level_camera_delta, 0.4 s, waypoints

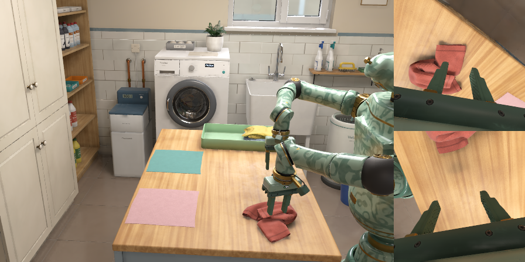R 333 652 1306, 0 99 -15, -100 1 7, 74. L 267 655 1007, -4 99 11, -96 -1 -29, 40. Base. Camera 778, 0 36 93, 100 -1 0

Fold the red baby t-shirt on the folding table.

R490576394494500501500 L477571541505488501500 B500500500
